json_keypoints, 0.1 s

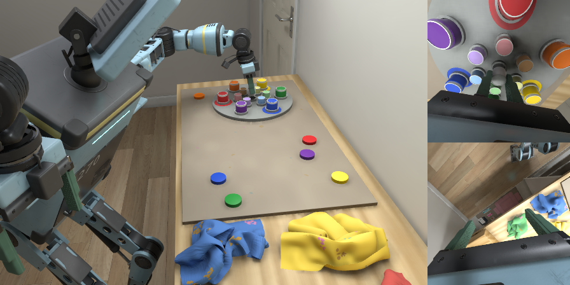R 342 -403 1125, 0 0 -100, 0 100 0, 110. L 370 673 873, 16 6 -98, -34 94 0, 29. Base. Camera 700 -668 1484, -30 79 -53, 95 32 -6
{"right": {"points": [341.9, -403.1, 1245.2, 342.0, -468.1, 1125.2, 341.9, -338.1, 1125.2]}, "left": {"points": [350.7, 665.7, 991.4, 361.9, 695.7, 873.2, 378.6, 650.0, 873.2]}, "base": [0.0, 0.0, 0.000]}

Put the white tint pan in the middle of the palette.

{"right": {"points": [342.1, -403.2, 1244.8, 342.1, -468.2, 1124.8, 342.1, -338.2, 1124.8]}, "left": {"points": [351.0, 665.6, 988.5, 367.0, 682.2, 870.3, 373.9, 663.2, 870.3]}, "base": [-0.1, 0.1, 0.000]}
